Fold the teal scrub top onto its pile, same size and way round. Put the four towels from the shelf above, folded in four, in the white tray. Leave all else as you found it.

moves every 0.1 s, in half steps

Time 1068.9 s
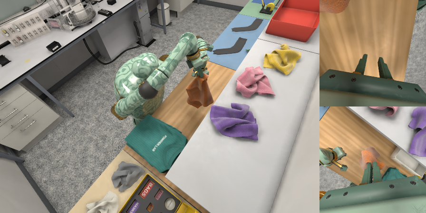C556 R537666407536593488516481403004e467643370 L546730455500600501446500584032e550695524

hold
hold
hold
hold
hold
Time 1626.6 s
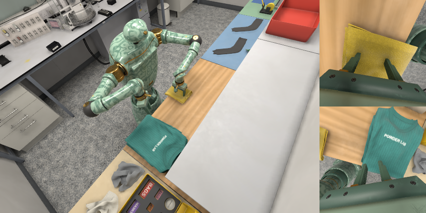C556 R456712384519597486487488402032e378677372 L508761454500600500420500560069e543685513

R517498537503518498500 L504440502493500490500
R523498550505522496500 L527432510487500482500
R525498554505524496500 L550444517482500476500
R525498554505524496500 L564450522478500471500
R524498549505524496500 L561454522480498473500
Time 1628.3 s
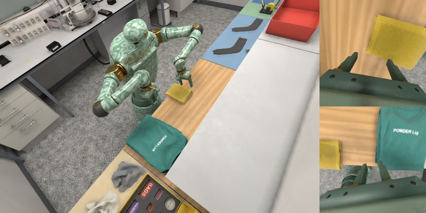C556 R464711399519597486462494408032e394675370 L522743458525595482424531557084e546671527

B490496500
B480491500
B469487500
B460483500
R497498502 B453480500
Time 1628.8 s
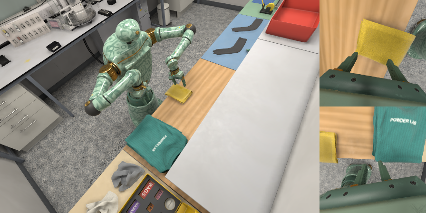C556 R448711403519597486462494408032e381675373 L507743462525595482424531557084e533671530

B448478500
B444476499
L498498501 B443476499
B445477500
B449478500
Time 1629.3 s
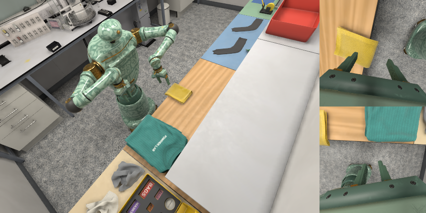C556 R417711411520597486462494408032e350675381 L476743470525595482424531557084e503671538

B455480500
B462484500
B471488500
B482492500
B493497500
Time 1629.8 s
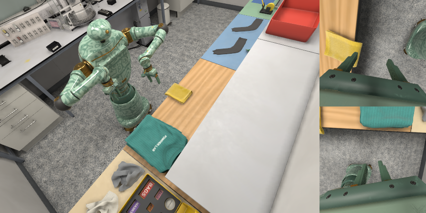C556 R401711415520597486462494408032e331675385 L460743474525595482424531557084e484671542

hold
hold
hold
hold
hold
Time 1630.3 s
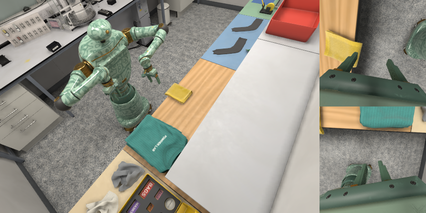C556 R401711415519597486462494408032e331675385 L460743474525595482424531557084e484671542

hold
L511508504490500487500
L520518507481500474500
L524522509474500469500
L524520509474500469500
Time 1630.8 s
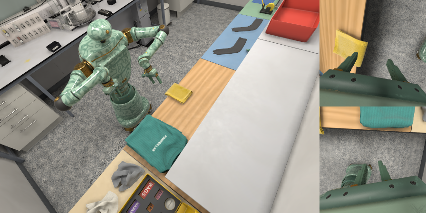C556 R401711415519597486462494408032e331675385 L464747475541586469431551551084e485674544

L523518508476500468500
L523518508476500468500
L523522508476500468500
L525524506477500470500
L524526505477500470500
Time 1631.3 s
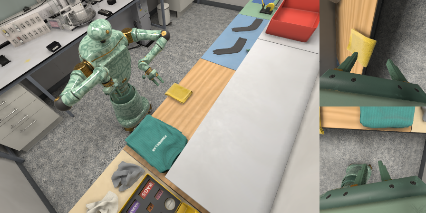C556 R401711415519597486462494408032e331675385 L471753477563563454450578538084e485686545

L522526503474500469500e497576512
L521526504474500469500e492586523
L521528504476500468500e488586527
L521528504476500468500e482578523
L518526507477502470500
